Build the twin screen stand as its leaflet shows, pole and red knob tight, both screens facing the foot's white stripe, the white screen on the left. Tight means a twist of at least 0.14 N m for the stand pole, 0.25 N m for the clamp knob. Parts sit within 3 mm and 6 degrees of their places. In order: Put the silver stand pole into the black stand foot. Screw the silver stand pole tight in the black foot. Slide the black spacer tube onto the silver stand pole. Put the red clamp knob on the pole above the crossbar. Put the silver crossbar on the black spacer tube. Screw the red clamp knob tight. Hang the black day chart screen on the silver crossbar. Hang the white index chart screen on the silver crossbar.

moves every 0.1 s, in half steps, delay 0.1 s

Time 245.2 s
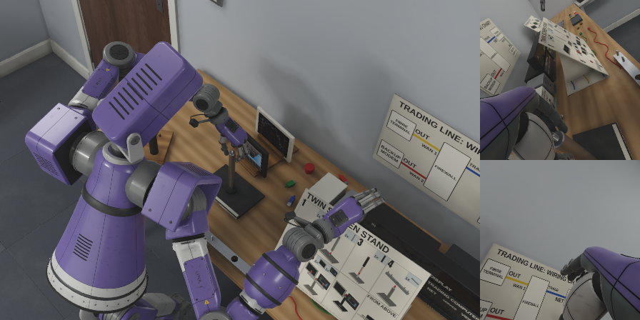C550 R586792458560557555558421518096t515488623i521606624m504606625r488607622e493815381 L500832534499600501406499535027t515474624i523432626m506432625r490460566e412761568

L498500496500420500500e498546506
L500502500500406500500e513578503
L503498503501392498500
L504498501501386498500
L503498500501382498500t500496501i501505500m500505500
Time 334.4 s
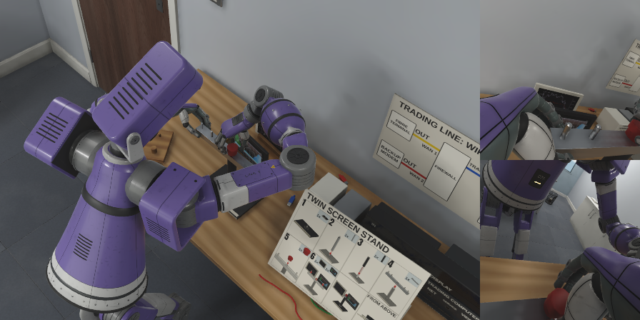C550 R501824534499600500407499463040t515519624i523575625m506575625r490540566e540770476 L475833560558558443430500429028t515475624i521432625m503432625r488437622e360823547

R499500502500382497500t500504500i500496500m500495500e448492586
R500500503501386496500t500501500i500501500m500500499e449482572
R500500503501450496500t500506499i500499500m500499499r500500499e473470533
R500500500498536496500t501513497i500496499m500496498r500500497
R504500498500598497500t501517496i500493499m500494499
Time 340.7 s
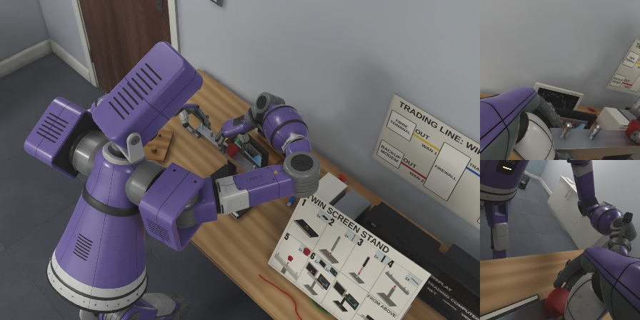C550 R501824534500600500401500490043t515518624i524576625m507576625r490540566e543769470 L475833560558558443430500429028t515475624i521432625m504432625r488437621e360823547

R499500502500380500500e452498597
R499502502500382497500t500505500i500495500m500496500
R499500502501384496500i500499500m500499500e448486576
R499502502498422496500t500507498i499498499m499498499r500500499e461476551
R500500500498508496500t500514497i499495499m499495499r500500497e497474500
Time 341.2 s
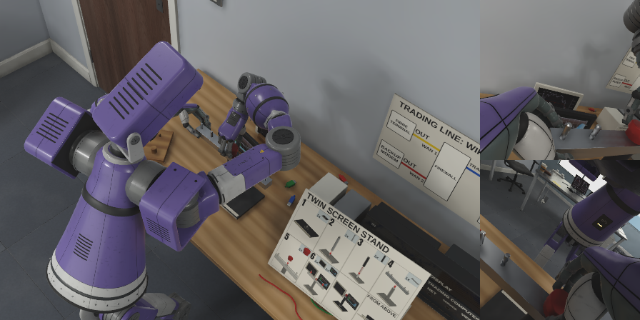C550 R500824534498600500450499413034t516522625i524571625m506571625r490540565e532767490 L475833561558558442430500429028t515475624i521432625m504432625r488437621e360823547

R501500498500582497500t500516496m500494498
R503500497500614497500t501517496i499493499m500494499r500500497
R503500497500620497500t502516497r500500497
R501500498500622497500t503514497i499494499e549500398
R501500498500622500500t504512498i499495499m500495499r500500497
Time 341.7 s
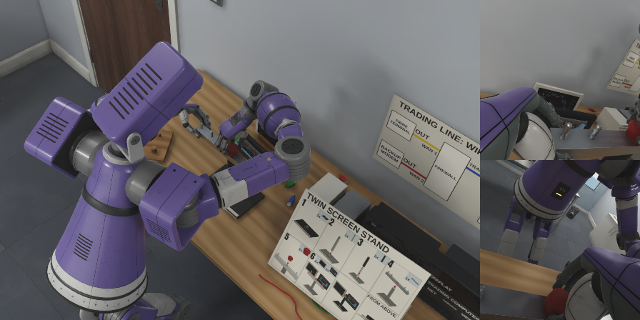C550 R501824534500600500402500482031t514524624i524570625m506570625r490540561e542767473 L475833561558558442430500429028t515475624i521432625m504432625r488437621e360823547

R503500497500622500500t504509498i500496499m500496499r500501497e532480397
R503500497500616500500t503508498i500497499m500497499
R500502497501602498500t503506499i500497500m500497499r500501498
R500502497501596498500r500501499e506464443
R500500497502590501500t502507499i499495499m500495499r500502499
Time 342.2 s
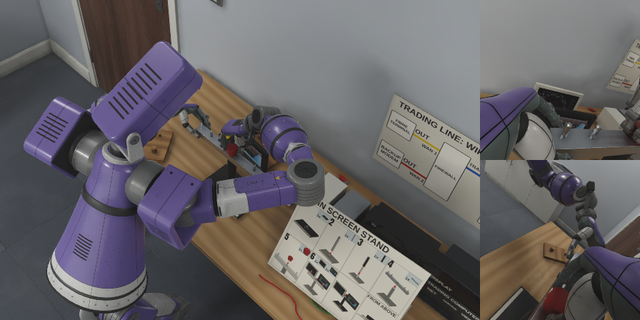C550 R501824534501600499428501570032t515524624i524571625m506571625r490541557e547761452 L475833560558558442430500429028t515475624i521432625m504432625r488437621e360823547

R498500496502582501500t502507499
R498502496500576500500t502506499e503498487
R498502496500578500500
R500502497500584500500
R498500499501588498500i499494499
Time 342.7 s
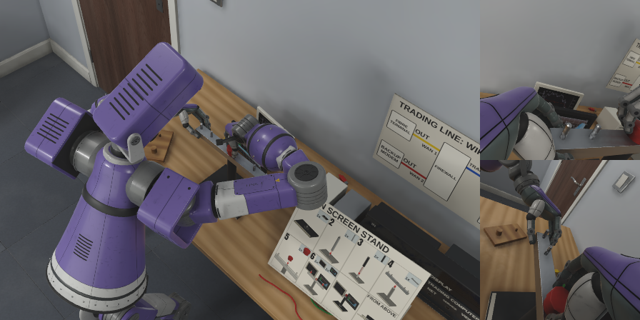C550 R501824534500600499491501600032t516525624i524572625m506572625r490543556e547759450 L475832561558558442430500429028t515475624i521432625m504432625r488437621e360824547

R498500499501602498500t502506499
R498500499501610498500r500500499e473486597
R497500500501616498500t500506499
R497500500501620498500e449484623
R497504500501620498500
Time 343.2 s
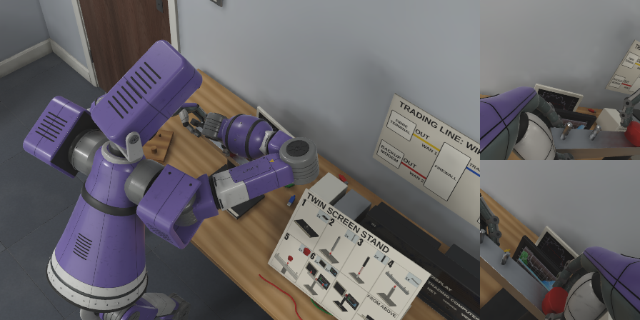C550 R500824534499600499576502565032t516524624i524571625m506570625r490543556e540757473 L475833560558558442430500429028t515475624i521432625m504432625r488437621e360823546

R497502500500620497500i499496499m500497499e435478605
R500502500500618497500t501506499r500500501e425450589
R500500500500610497500t501505499i499495499e426438569
R500500500500572497500t501506499
Rt500507498
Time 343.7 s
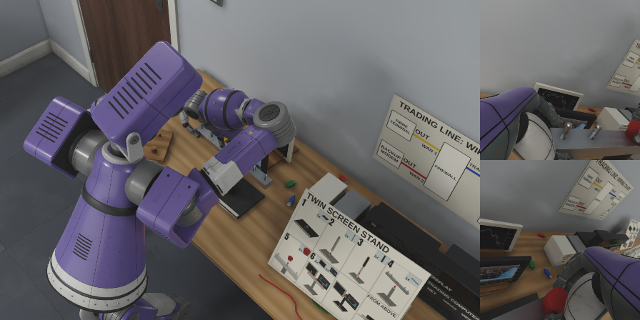C550 R500824534499600500598501479032t517524624i524571625m506570625r490543556e525748492 L474832561558558442430500429028t515475624i521432625m504432625r488437621e360823547

Rt500506499e496496505
R500500500501500498500t500507498
R500500500t501510498i499494499m500496499
Rt501509498i499495499m500497499r500500499
Rt500505499i499497499m500498499
Rt500502500i500499500m500499500r499500500
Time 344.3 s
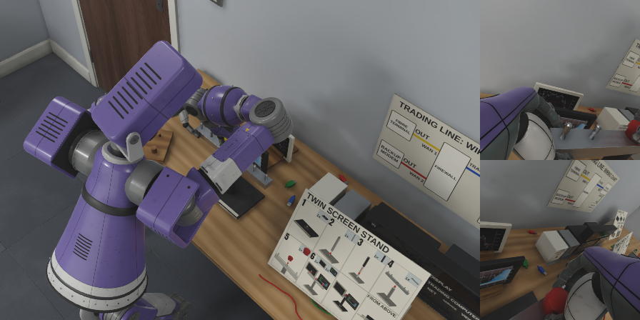C550 R500824534500600500597500476034t516522624i524572625m506571625r490543556e525748493 L475833560558558442430500429028t515475624i521432625m504432625r488437621e360823547

Rt500499500i500501500m500501500r500500501
Rt500499500i500501500m500501500
Rt500498500i500502500m500502500
Rt500498500i500503500m500503500
Rt500498500m500503500
Rt500498500r500499502
R500500500500492500500t499498500m500502500r500498505
R500500500500454500500t499498500r500499505
R501500498500412500500i499501500r500499505e532482454
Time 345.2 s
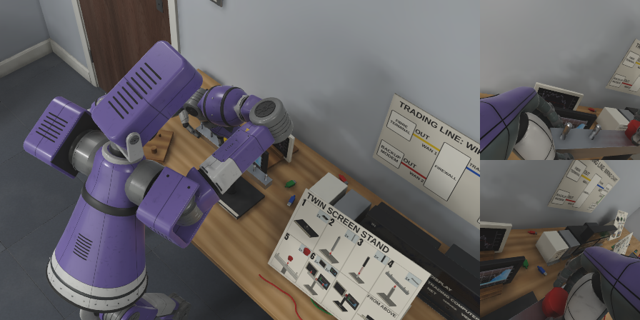C550 R500824534500600500598500481041t516519624i524575625m506575625r490541560e526747492 L475833561558558442430500429028t515475624i521432625m504432625r488437621e360823547

R503500497500390500500r500499504
R500500497500382500500r500499504e551488418
R500498500500382500500
R500498500502382501500e558508387
R501498498502384501500
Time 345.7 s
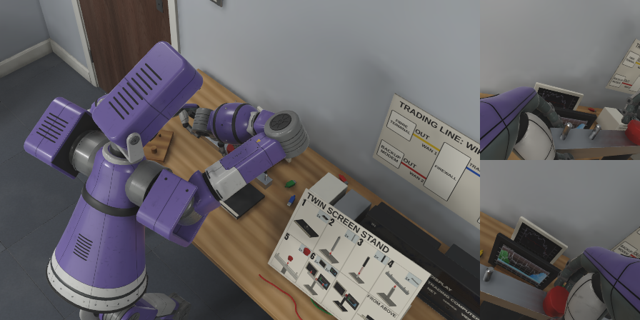C550 R500824534501600499570500571043t515518624i523576625m506575625r490540566e538746470 L475833561558558442430500429028t515475624i521432625m504432625r488437621e360823547

R501500498502386501500e540516391
R503500500500400503500
R503500500500412503500
R502500501500420503500
R503498503502428501500
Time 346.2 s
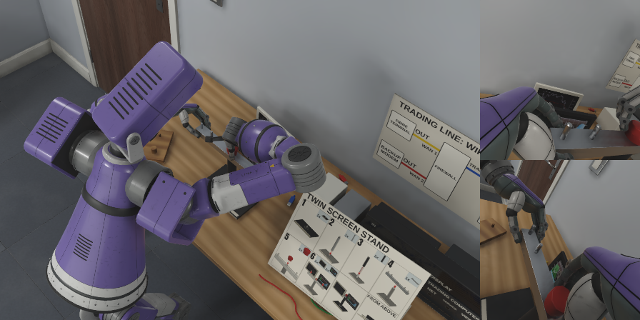C550 R500825533501600499488501599043t515518624i523576625m506576625r490540566e543747452 L475833560558558442430500429028t515475624i521432625m504432625r488437621e360823547

R503498503502434501500m501500500e506518492
R503498503500438500500e515550497
R502502501500434500500e522574502
R502500501500420500500e516586515
R500502500500408500500e507580539
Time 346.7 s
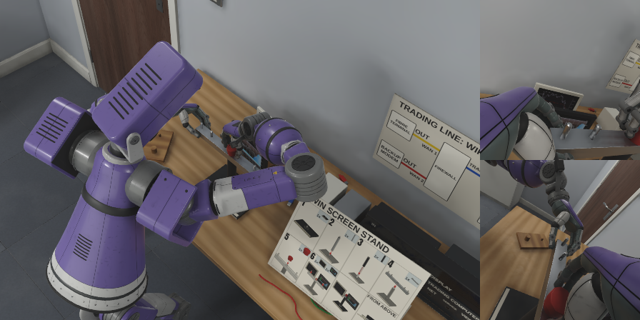C550 R501824534501600500434501575043t515518624i523576625m507576625r490540566e546760452 L475833560558558443430500429028t515475624i521432625m504432625r488437621e360823547

R500498500500398500500
R499500502500388500500
R499502502499384502500
R499500502500382500500t500501500i500499500m499499500e463510602
R499500502500380500500t500504500i500496500m499496500
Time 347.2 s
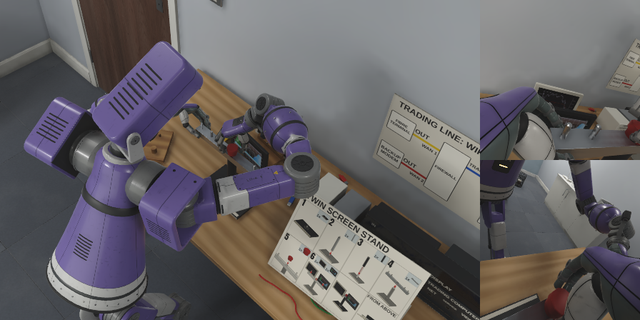C550 R501824534499600500400499491043t515518624i523576625m507576625r490540566e542769472 L475833560558558442430500429028t515475624i521432625m504432625r488437621e360823547

R499502502500382497500e450496596
R499502502500382497500t500504500i500496500m500496500
R500500503500388497500t500501500i500501500m500501500e449482572
R502500501498456496500t500506499i500499500m500499500r500500498e475472531
R501500498499544494500t500513497i500496499m500496499r500500497
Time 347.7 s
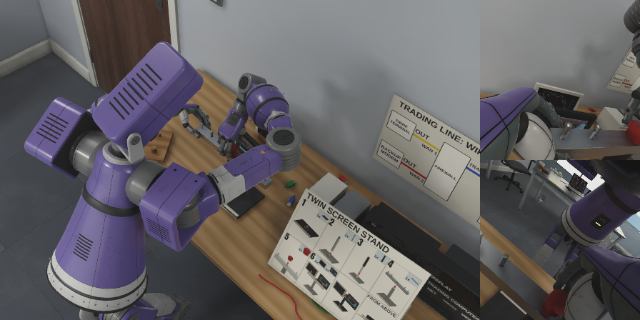C550 R500824534498600500452499412037t516521624i523572625m506572625r490540566e532767490 L475832561558558442430500429028t515475624i521432625m504432625r488437621e360823547

R504502498501600496500t501516496i500493499m500494498r500500497
R504500495498618499500r500500497
R503500497498620499500t504516497i499493499m500494499r500500497e550498404
R501500496500620500500r500500497
R501500496500618500500r500500497e537484398
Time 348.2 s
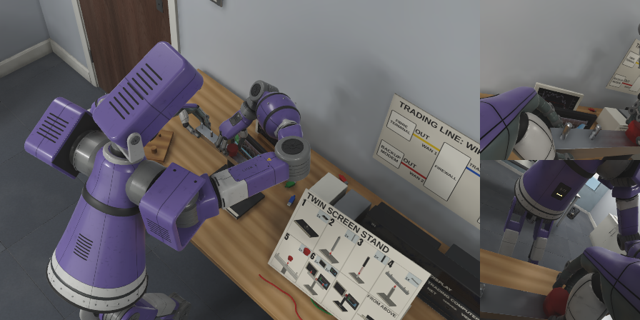C550 R501824534500600500402500481031t513524624i524571625m506570624r490540561e543767470 L475832561558558442430500429028t515475624i521432625m504432625r488437621e360823547

R501500496500618500500t505513498i499494499r500501497
R501500496500608500500t505510498i499495499m500496499
R499502494500598500500t505508499i499496499m500497499r500501498e509470435
R499502494500592500500t504504499i500497499m500498499r500501498
R498502496501584498500
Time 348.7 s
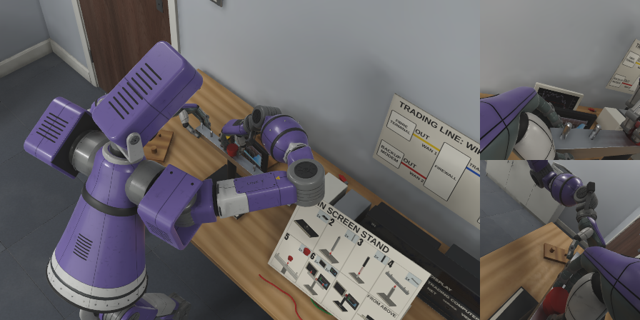C550 R501824534500600499427501569032t514524624i523572625m506571625r490542557e547760452 L475833561558558442430500429028t515475624i521432625m504432625r488437621e360823547

R497502495501578498500i500495499m500497499r500501500e499482479 Lt500491498m500504499e501500498
R498502496500578500500t501507499i499494499m500494499
R500502497500582500500t501510498i499493499m500492498
R498502499501586498500t501511498i499492499m500491498
R498502499501594498500r500500499
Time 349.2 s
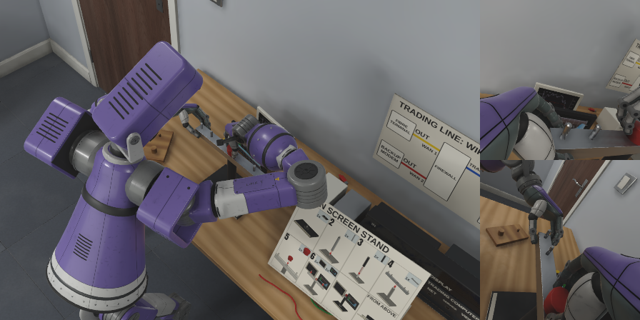C550 R500824534500600499490501599031t516525624i524572625m506572625r490543557e546758451 L475833561558558442430500429028t515475624i521432625m504432625r488437621e360823547

R498502499501604498500t501509498m500492498
R500502500501614498500t500508498i499494498m500494498e471490605
R500502500501618498500t500507499i499495499m500495499
R500502500501618498500t499506499e447492619
R498502499500618497500m500495499e440490611
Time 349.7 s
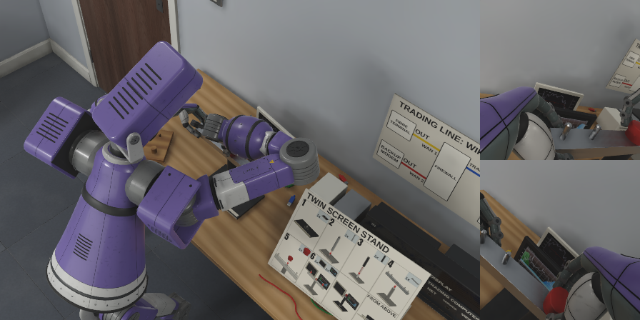C550 R500824534499600500575501566032t516525624i524571625m507571625r490543556e539757476 L475833561558558442430500429028t515475624i521432625m504432625r488437621e360823547

R498502499498616499500e429464597
R500502497498620499500e426448581
R500500497498598499500e436452559
R500500497498552499500
Rt499506499m499496499
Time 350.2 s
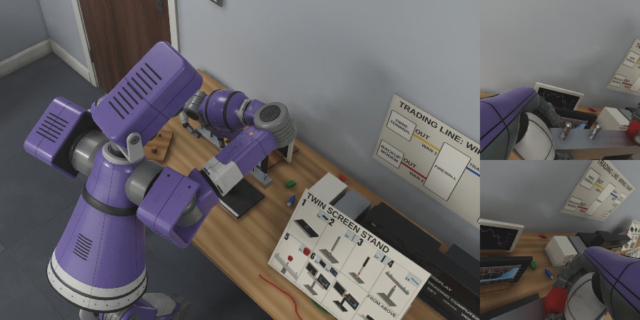C550 R500824534499600500598501479032t516524624i524571625m507571625r490543556e525748493 L474832561558558442430500429028t515475624i521432625m504432625r488437621e360823547

Ri499496500
Rt499506499i499497500
Rm500497499
Rt498504499i499498499m500498499r500500501 L498500496500498500500
L497500495500496500500
Rr500499502
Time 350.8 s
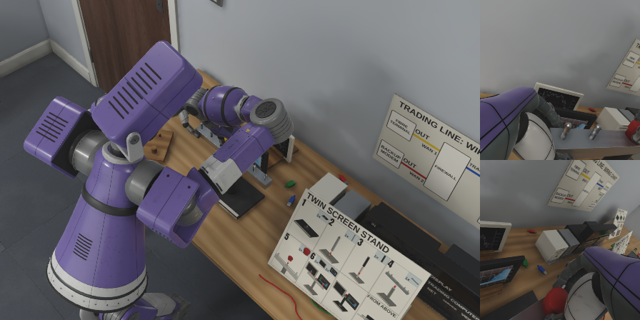C550 R500824534499600500597501476033t516523624i524571625m506570625r490543556e525749493 L474833560559557443430500428028t515475624i521432625m504432625r488437621e360823546

Rt498506499i500497500
R500500500t498509498i499495499m500496499
Rt499510498i499494499r500501499
Rt499505499i500497499m500498499
Rt501500500i501500500m500501500r500499500
Rt500499500i500501500r500499501
Rt500498500i500502500m500502500
Rt500498500i499503500m500502500
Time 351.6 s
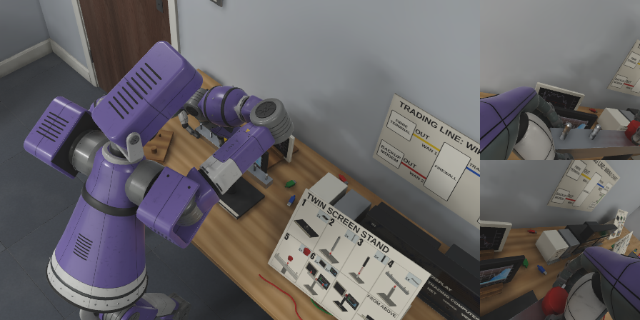C550 R500824534499600500597501476036t516522624i524573625m506572624r490542558e525749493 L474833560559558444431500428028t515475624i521432625m504432625r488437622e359823546

Rt500497500i500503500m500503500
Rt500496500r500500502
Rt499497500i500501500m500502500r500499505
R500500500500480500500m500502501r500499505e499490494
R500500500500440500500r500499505
R501500498500408500500
